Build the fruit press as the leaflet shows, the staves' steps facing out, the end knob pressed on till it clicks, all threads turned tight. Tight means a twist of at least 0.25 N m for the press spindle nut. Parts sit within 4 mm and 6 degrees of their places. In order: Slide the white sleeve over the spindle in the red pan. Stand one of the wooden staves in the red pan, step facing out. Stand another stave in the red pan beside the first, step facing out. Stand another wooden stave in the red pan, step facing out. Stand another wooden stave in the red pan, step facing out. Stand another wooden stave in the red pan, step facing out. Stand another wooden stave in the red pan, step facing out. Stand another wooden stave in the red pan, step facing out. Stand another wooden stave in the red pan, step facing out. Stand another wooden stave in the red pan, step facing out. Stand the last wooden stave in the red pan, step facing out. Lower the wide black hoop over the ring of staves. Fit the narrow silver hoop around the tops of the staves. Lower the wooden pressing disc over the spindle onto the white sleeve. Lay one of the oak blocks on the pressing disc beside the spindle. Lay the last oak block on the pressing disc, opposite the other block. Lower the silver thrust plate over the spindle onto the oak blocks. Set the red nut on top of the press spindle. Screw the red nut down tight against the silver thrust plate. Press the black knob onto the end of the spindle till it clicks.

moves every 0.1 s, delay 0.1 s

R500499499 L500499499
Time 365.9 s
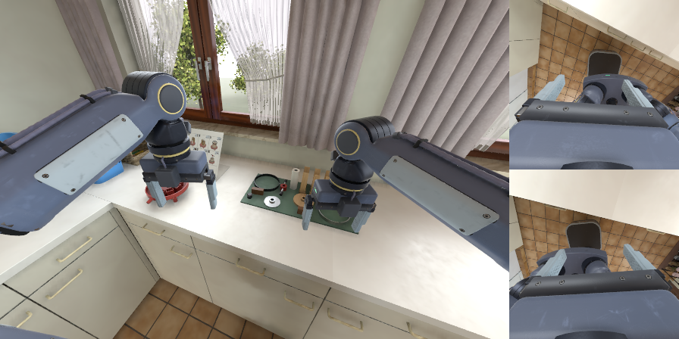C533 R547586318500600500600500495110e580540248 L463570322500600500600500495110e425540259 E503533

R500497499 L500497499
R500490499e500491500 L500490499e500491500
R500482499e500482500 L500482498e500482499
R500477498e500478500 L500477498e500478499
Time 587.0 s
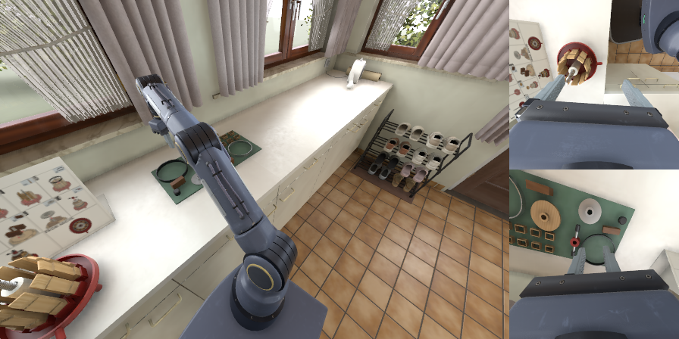C546 R431611401501600500452500412033e475565338 L383572275501600500558500419110e417538209 E449546

E613500
E581500
hold
hold
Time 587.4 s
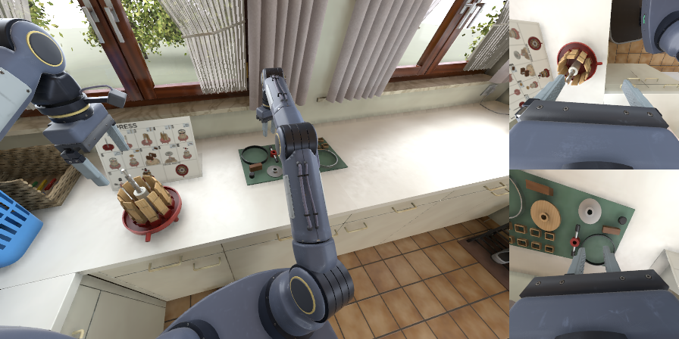C546 R525611413501600499415500448033e531565337 L420572328501600500510500401110e418538253 E479546

hold
hold
hold
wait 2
R496505498500499500487
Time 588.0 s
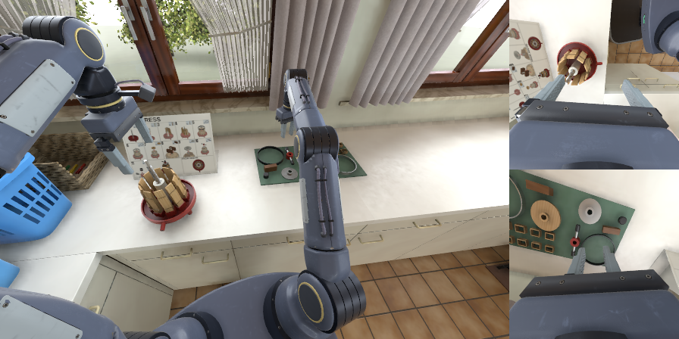C546 R537611411501600499411500454033e539565334 L427572333501600500503500400110e420538259 E483546

R492513498500497500500
R484525499500489500500
R477535501501480500500
R470542504501471500500
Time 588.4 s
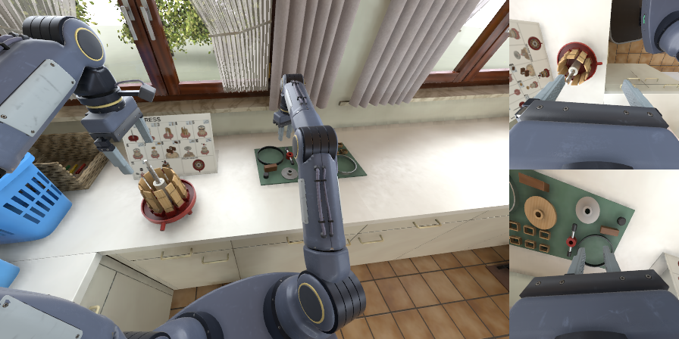C546 R534617411500600499415500448033e537565334 L427572333501600500503500400110e420538259 E483546

R467545507501466501500
R469546508500469501500
R474546508500475500500
R483538505501484500500
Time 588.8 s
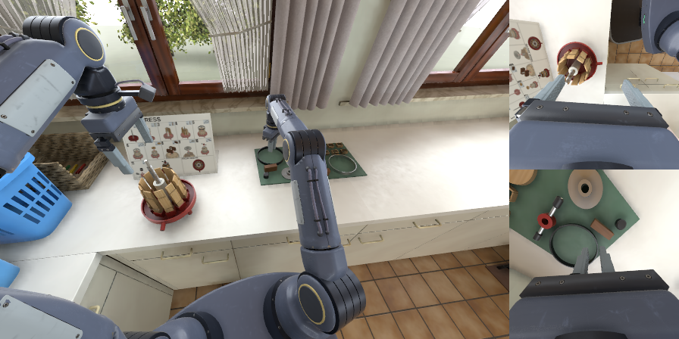C546 R521636414500600500446500416020e532570337 L427572333501600500503500400110e420538259 E483546

R491528501501492500500
R497519499
R499512499500499501500
R500506499
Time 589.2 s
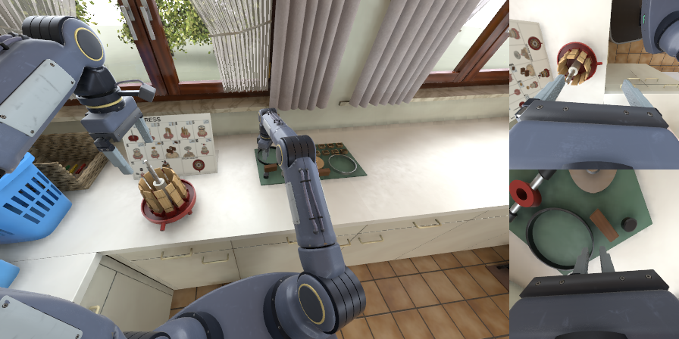C546 R516650416501600500460501408020e529576340 L427572333501600500503500400110e420538259 E483546

hold
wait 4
R501499499
hold
hold
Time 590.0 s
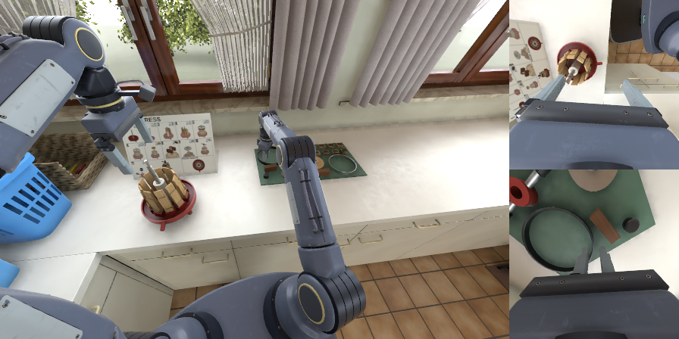C546 R516651416500600500460500408020e529577340 L427572333501600500503500400110e420538259 E483546

hold
R502504499
R502510499
R502517499
R502520499
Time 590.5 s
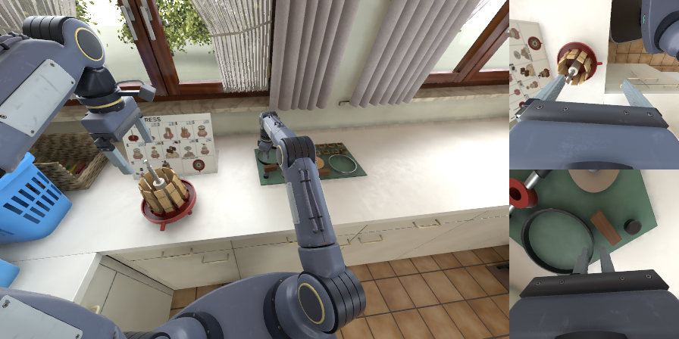C546 R516654416500600500460500408020e530578341 L427572333501600500503500400110e420538259 E483546

R502517499
R501512499
R500505499
hold
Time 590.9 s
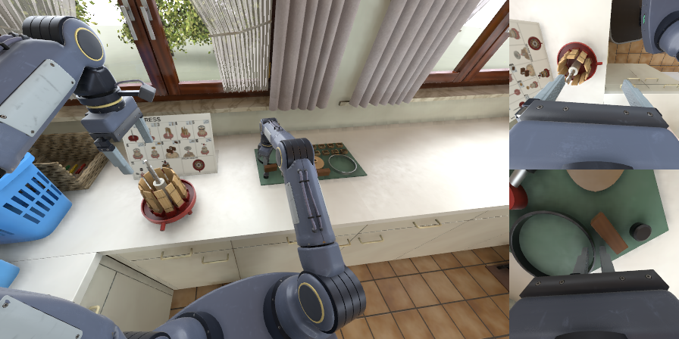C546 R517661416500600500460500408020e530580342 L427572333501600500503500400110e420538259 E483546

hold
R500498499500500500480
hold
hold
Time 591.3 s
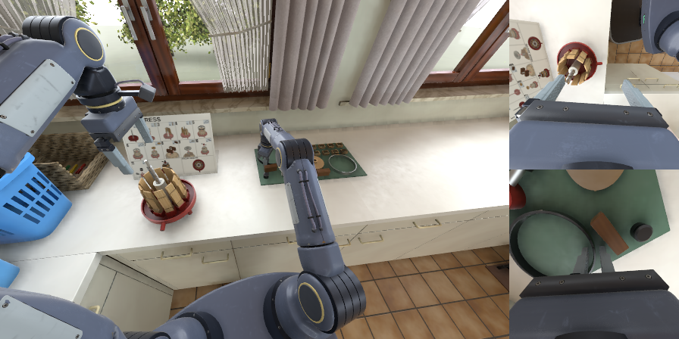C546 R517661416500600500460500408020e530580342 L427572333501600500503500400110e420538259 E483546

hold
hold
hold
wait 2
R501491499
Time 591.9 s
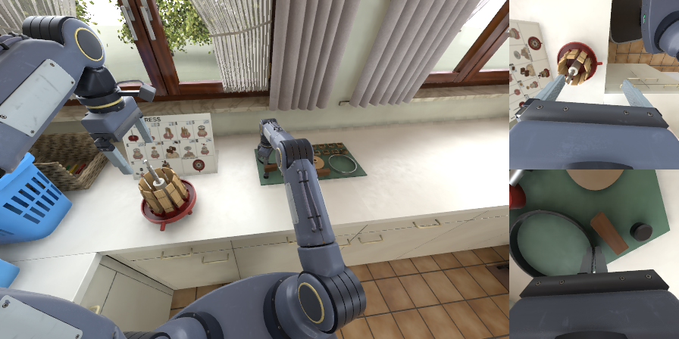C546 R517661416500600500460500408004e530580342 L427572333501600500503500400110e420538259 E483546

R499481498
R489469497
R476462493501500499500
R462464482
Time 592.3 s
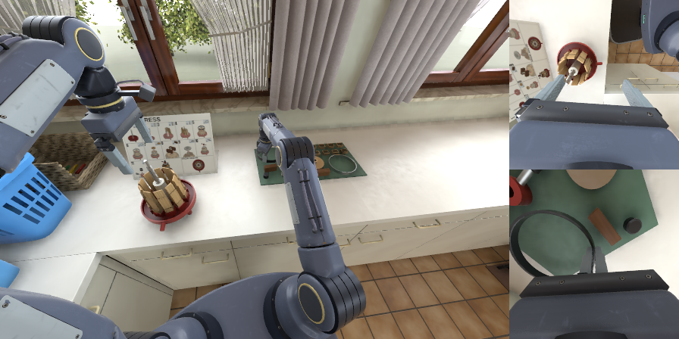C546 R514652415499600499460499408004e529578340 L427572333501600500503500400110e419538259 E483546

R452471470
R450486457
R452499449
R460512446
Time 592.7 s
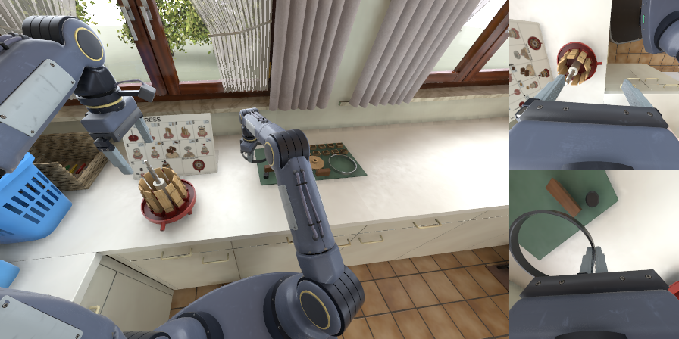C546 R494644401500600500460500408004e521567332 L427572333501600500503500400110e420538259 E483546

R466521446
R474528449
R480530457
R488526471
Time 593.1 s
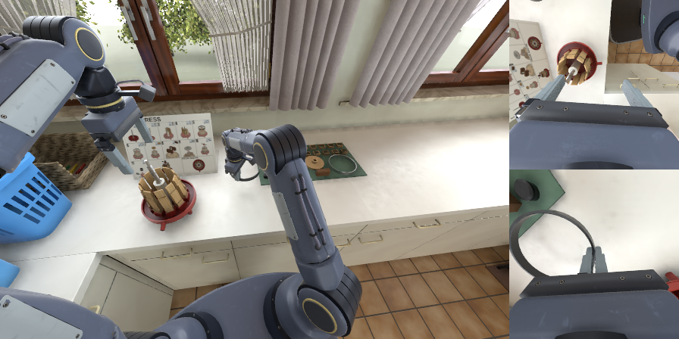C546 R480654380500600500460500408004e514557321 L427572333501600500503500400110e420538259 E483546

R494519484
R499512494
R500509498
R501505499
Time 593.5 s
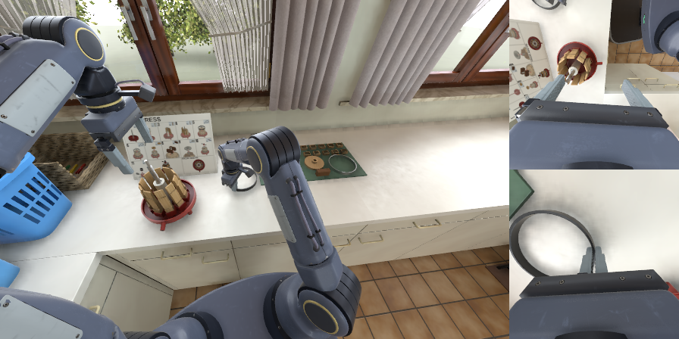C546 R478662374500600499460500408004e511558319 L427572333501600500503500400110e420538259 E483546

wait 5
R501500499
hold
hold
R501499500
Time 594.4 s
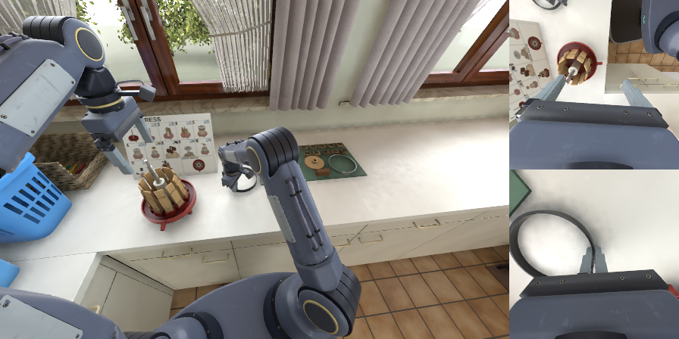C546 R478663374500600500460500408004e510558319 L427572333501600500503500400110e420538259 E483546

hold
R501500499500500500516
hold
R501500499
hold
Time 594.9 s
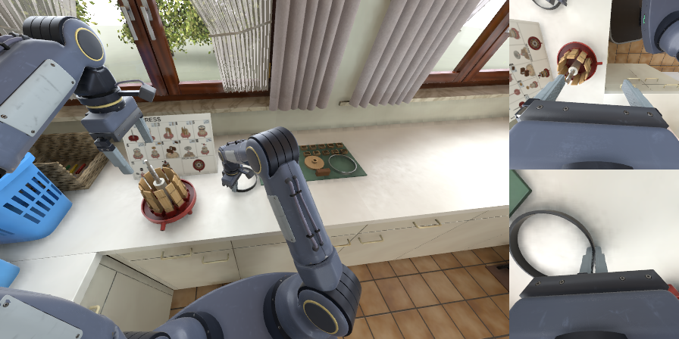C546 R478663374500600500460500408004e510558320 L427572333501600500503500400110e420538259 E483546

hold
hold
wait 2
R501491499 L503502501
R501483499500498500540 L505507504
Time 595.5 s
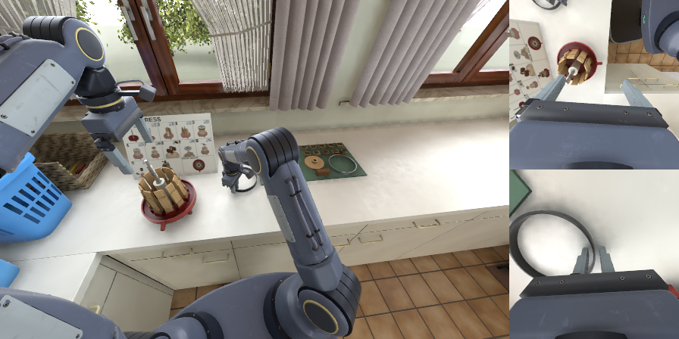C546 R478663374500600500460500408020e510558320 L427572333501600500503500400110e420538259 E483546

R502482500500488499540 L509513509
R503487501499475497540 L513519513500499499500
R505492504499461496540 L518527519500497497500
R507495505500450495540e511503509 L520532523501496496500
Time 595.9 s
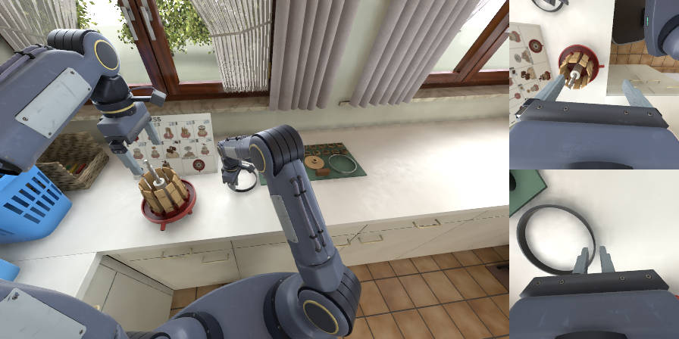C546 R478657375502600500477500403027e512556319 L430577337501600500504500400110e420539262 E483546

R508496506501445494540e512501507 L521534525501494495500
R508496507503442494540e512499505 L523535525501493493500
R508496508504443495540e514497503 L523534524501493493500
R508496509504444495500e518496503 L523534525502493493500
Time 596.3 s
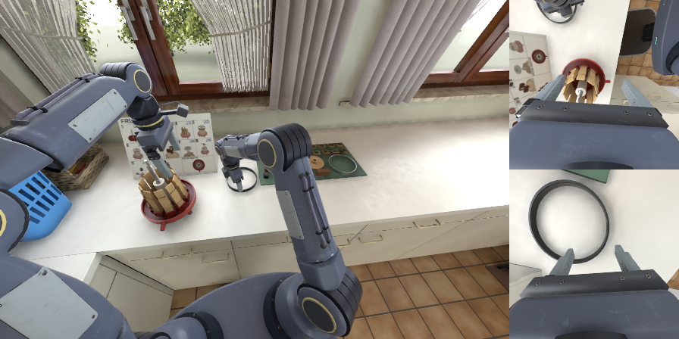C546 R481655377509599506553500415085e517556321 L439592348509600501512499401110e421542271 E483546

R508496510505444496500 L524534525502493492500
R508496511506444498500 L523534525502492492500
R509495512506443500500 L523534525503492492500
R509495513506443501500 L523534525503492492500
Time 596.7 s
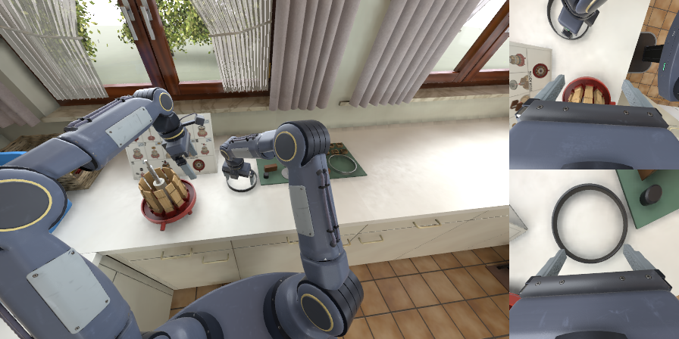C546 R484654382503598519598500482110e527554322 L449607359520598504523499403110e422547280 E483546

R510495513506445502500 L522533525503493493500
R510495513506446502500 L521533525503493493500
R511494512505447503500 L521533524503493493500
R512495512503448504500 L519533522503494494500
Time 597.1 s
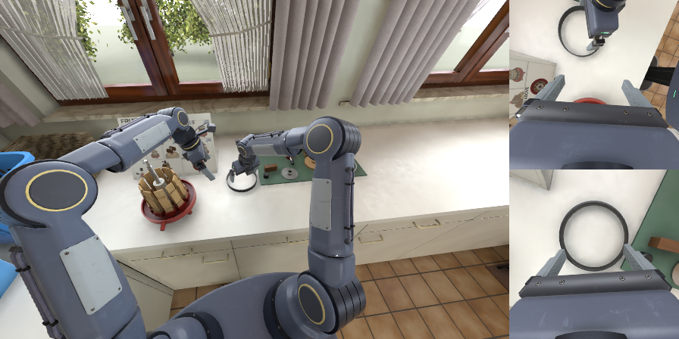C546 R488652387486596523585500552110e545556326 L457620369528596509532500405110e423553289 E483546

R514495514502448505500 L518533521503494495500
R516495514502449506500 L516533519503495495500
R517495514501450506500 L513532516502496496500
R518494513500452506500 L510530511502497497500
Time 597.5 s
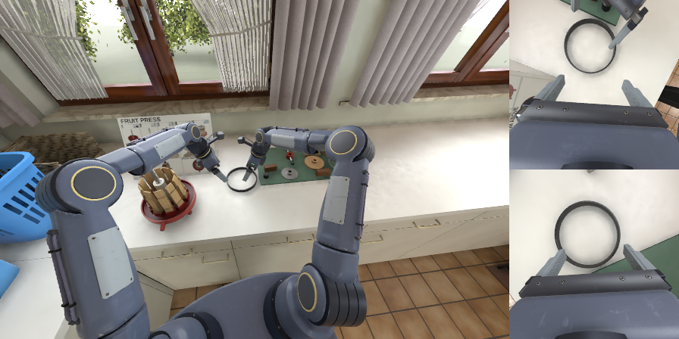C546 R494650394465593505516500599110e562568334 L466637380536592516541500409110e424561298 E483546

R515495510500461505500 L506525506
R510496506500473503500 L502519502501499499500
R505501502500485501500 L500513499
R501506499 L499509498
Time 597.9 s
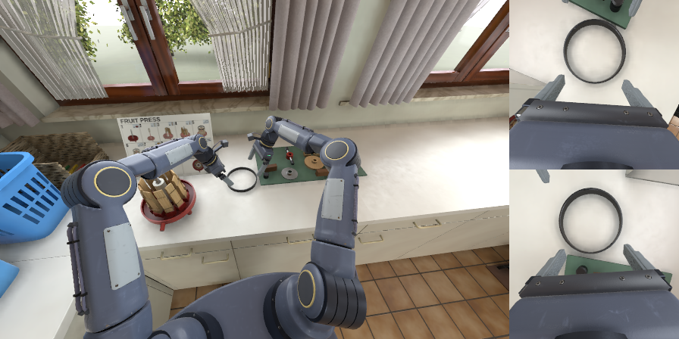C546 R500648398461591483460500592110e562582341 L469648383538591519544500410110e425566302 E483546

R500508498 L499506499
hold
R499501499
R499499499
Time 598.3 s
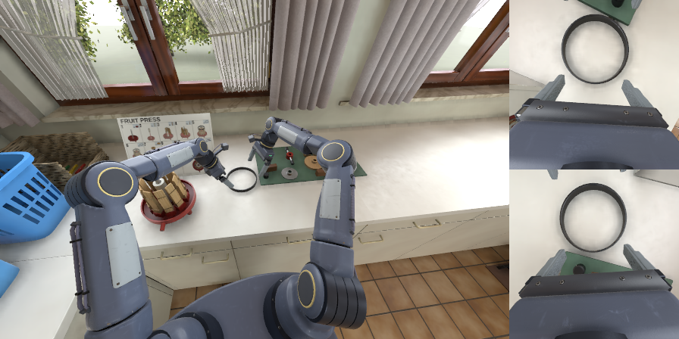C546 R501651399462591481456500590110e562584342 L469651384538591519544500410110e425568303 E483546

hold
L500499498
hold
R499498499
R498498498
hold
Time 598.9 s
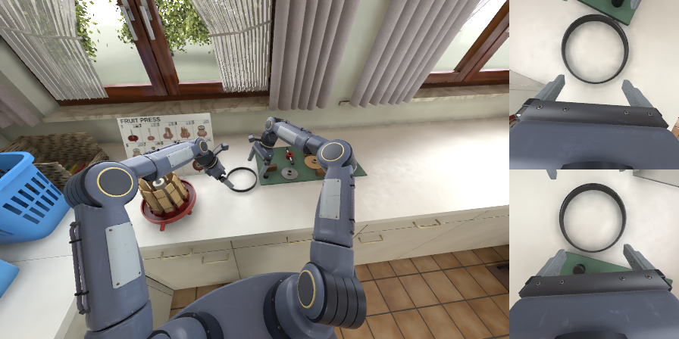C546 R501651399462591482456500590110e561584342 L469651383538591519544500410110e425567303 E483546

hold
R500499499
R500500499 L500500499
R500505499 L499505499
R499511499e501511504 L498511499
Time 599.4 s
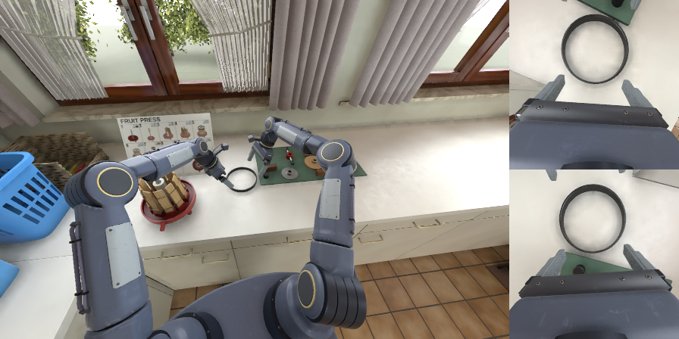C546 R500651399462591482456500590110e561584342 L469651383538591519544500410110e425567303 E483546

R499518499 L498517499
R499521499 L499520499
R500519499 L500519499
R499515498 L501516499
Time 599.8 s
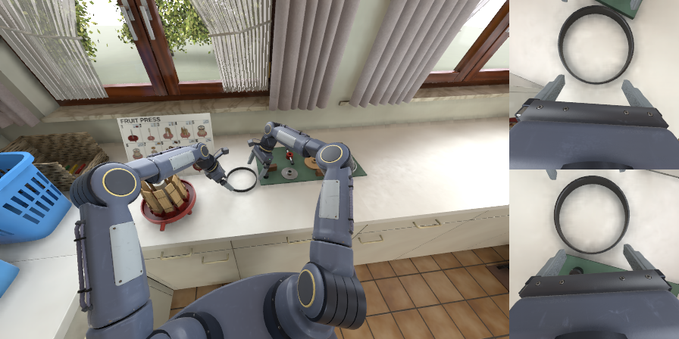C546 R500658399462591481456500590110e562588343 L469658384538591519544500410110e424571305 E483546

R498509498 L502510499
R497505497 L502505500
R496503496 L503501500
R494503496 L504500501
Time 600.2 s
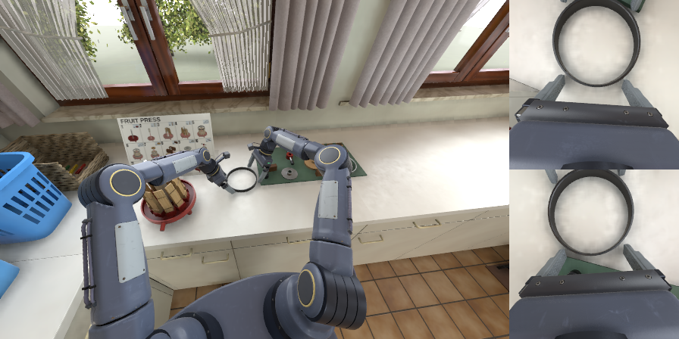C546 R500662399462591481456500590110e562590344 L469663384538591519544500410110e424573307 E483546

R493503495 L504499501
R492503495 L503499501
hold
hold
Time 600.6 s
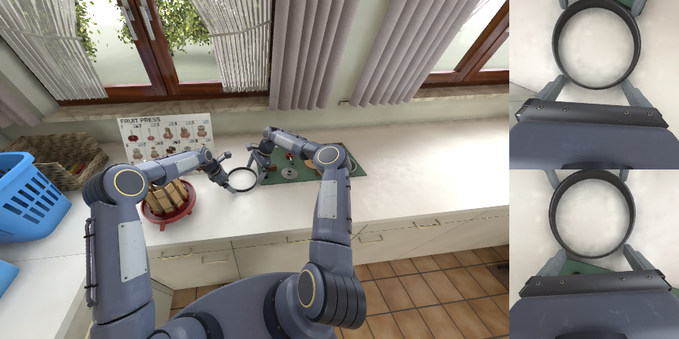C546 R499662398463591481455501590110e561590344 L471663385538591519544500410110e425574308 E483546

R494497497 L503494500
R494491497 L502488500
R494480497 L503478500
R495472496 L504472499
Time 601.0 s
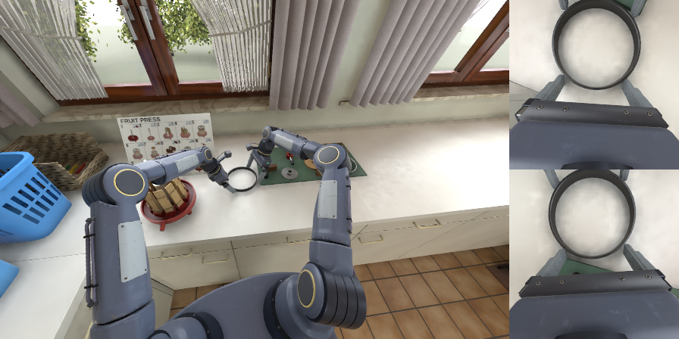C546 R499661398463591481456501590110e561589344 L470661385537591518544500410110e426573307 E483546

R496472497 L504472499
R495478497 L504478500
R495487498 L504486500
R495494497
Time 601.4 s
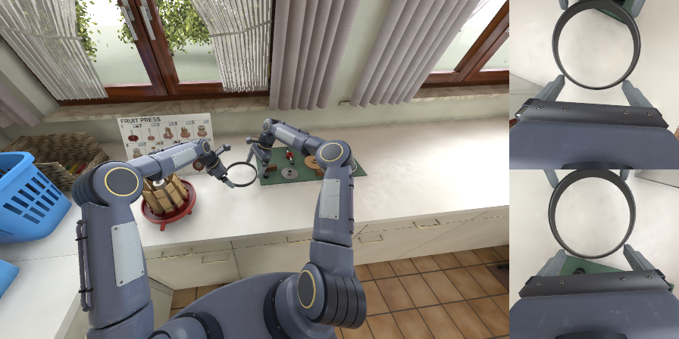C546 R499651398463591482456500590110e561584342 L470652385537591518544500410110e426568304 E483546

hold
hold
R493490496 L502490499
R490481493500501501500 L499481497
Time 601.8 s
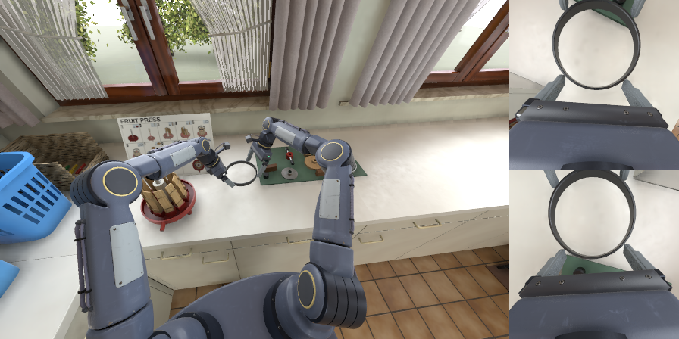C546 R499651398463591482456500590110e561584342 L470651384537591518544500410110e426568304 E483546

R485467489500503501500 L493467495501502498500
R481456485500504502500 L488456492501504498500
R477451483500505502500 L484451491500505499500
R474450482500505501500 L481450489500505499500
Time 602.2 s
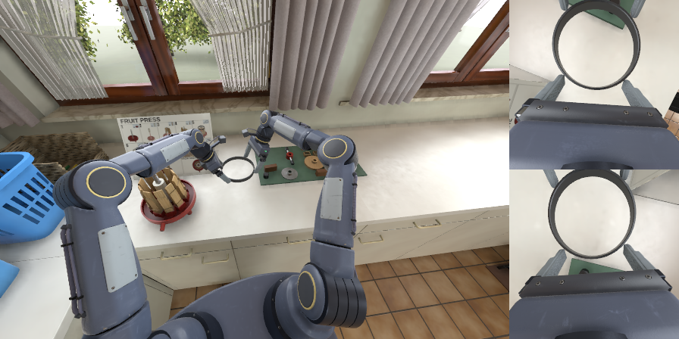C546 R495639395463591483459500591110e560577339 L466639382538591517541500409110e424563299 E483546

R471452480500505501500 L478453488500505498500
R468454479500505502500 L475455486500505498500
R466456479500505502500 L474457485500504498500
R464457478500504502500 L472458485500504498500
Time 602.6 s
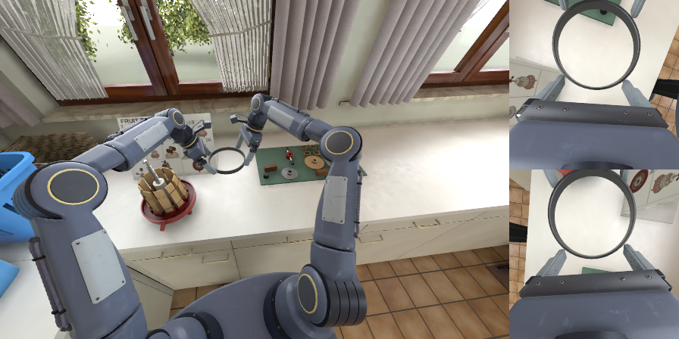C546 R485620388462591486466500594110e556567334 L455620378539591514534500406110e419558292 E483546

R462460478500504502500 L470461483500504499500
R460462477500503502500e478492496 L468463482501504499500
R458464476500503502500 L467465481500504498500
R457468476500503502500 L465468481500504498500
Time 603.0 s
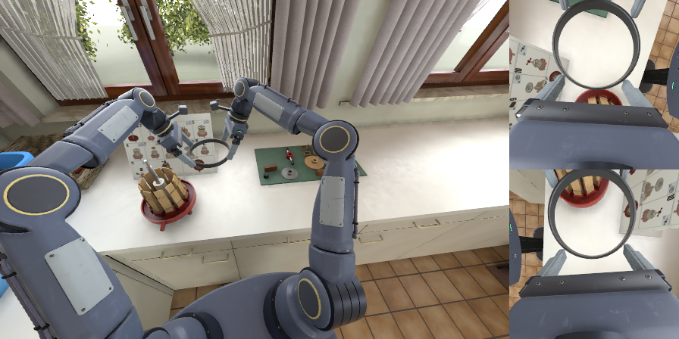C546 R471604380461591488471500596110e548561331 L441604371539591512529501404110e414554285 E483546

R454470475500503502500 L463471480500504498500
R453475475500503502500 L462475479500503499500
R451479474500503502500 L460479478500503499500
R450486473500503502500 L459486478500503498500
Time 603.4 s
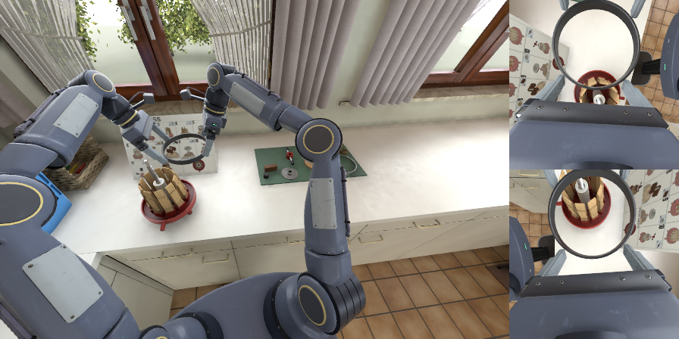C546 R454592371461591490476500597110e536558328 L423592364540591511525501403110e410553280 E483546

R450496474 L459497478500503498500
R452507475500502502500 L461508479500503498500
R458521479 L468522482
R468533484 L478533486
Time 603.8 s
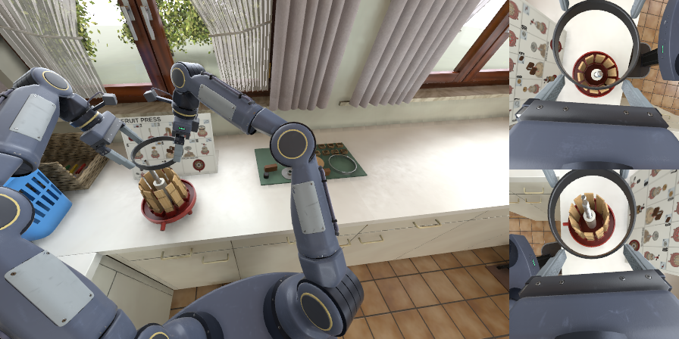C546 R434591361461592491479501598110e521559326 L404591355540591509521501402110e403554276 E483546

R481539490500501503500 L490538492
R490537494 L500538496
R495529496e505508509 L505531498
R496520497 L506521499500501499500
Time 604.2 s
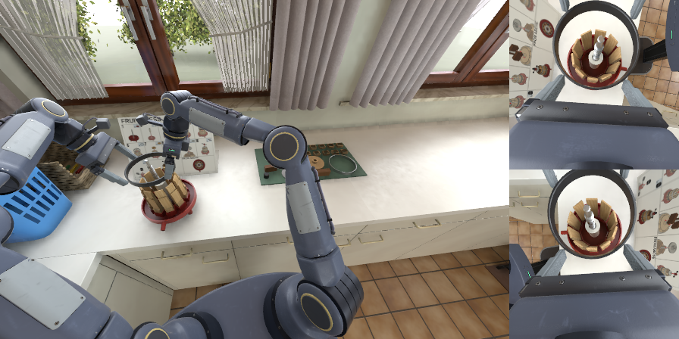C546 R427605357460591491480501598110e520562328 L396605351541591509521501402110e399555272 E483546

R497512498 L507513499
R497506498 L507507499
L507502499
R497499498
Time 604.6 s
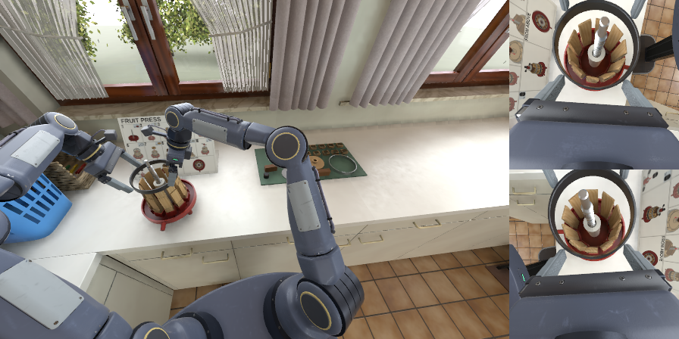C546 R426614357460591491480501598110e521564329 L395614351540591509521501402110e397556271 E483546

hold
hold
hold
R499499498 L508500499
R500501497 L509503499
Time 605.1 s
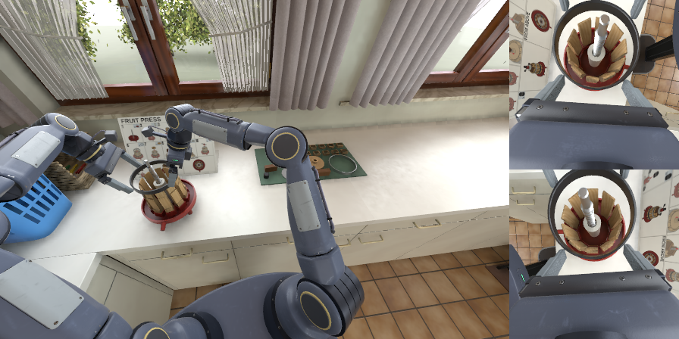C546 R426615357460591491480501598110e521564330 L395614351540591509521501402110e397556271 E483546

R499504497 L509506499
R498507498 L508508499
R497510498 L507511499
R497514498 L507515500
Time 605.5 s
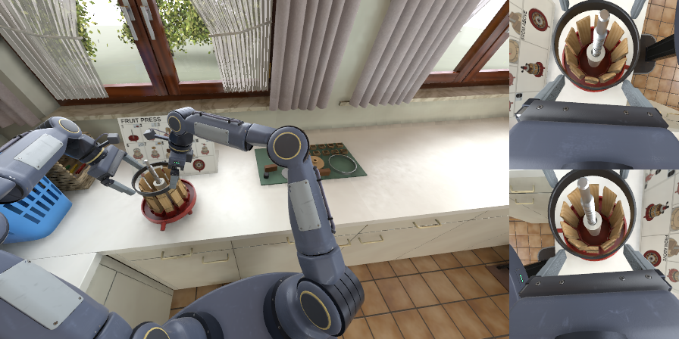C546 R427618357460591491480501598110e522564330 L396617351540591509521501402110e397556271 E483546

R497518498 L507520500
R497523498 L507524500
R497525498 L507526499
R498525498 L507526499
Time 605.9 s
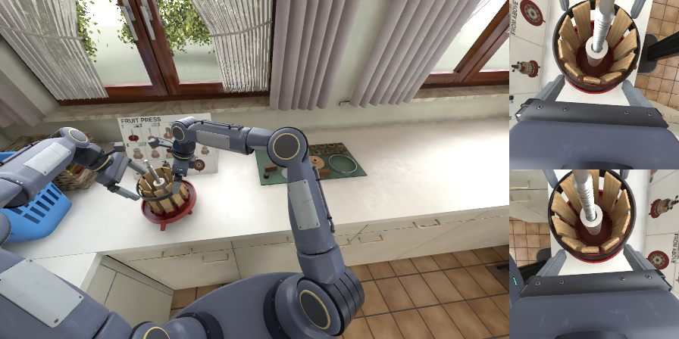C546 R426626357460591491480501598110e523566332 L395626351540591509520501402110e395558272 E483546

R498523498 L507525499
R497521498 L507522500
R497515498 L507516500
R497508499 L507510500
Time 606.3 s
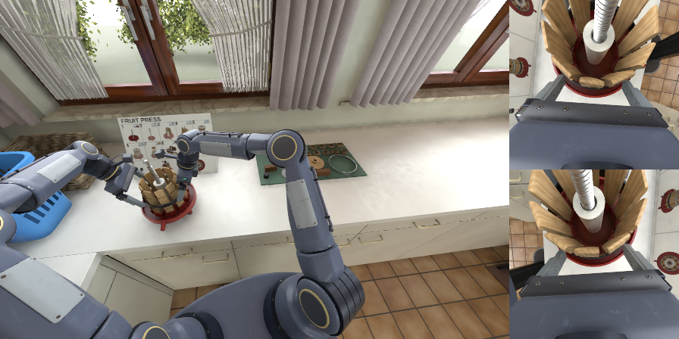C546 R427637357460591491480501598110e522569334 L396637351540591509520501402110e393560273 E483546

R497502498
L507500499
hold
hold
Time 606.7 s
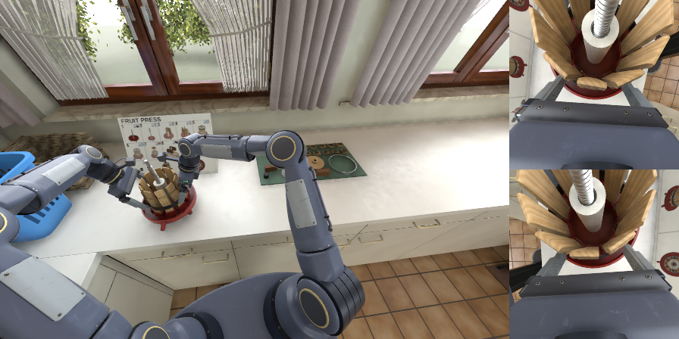C546 R427640357460591491480501598110e522570335 L396640351540591509521501402110e393561274 E483546

R502500499 L502498499
R508499500 L496497498
R515497502 L488495496
R519493504 L484492495
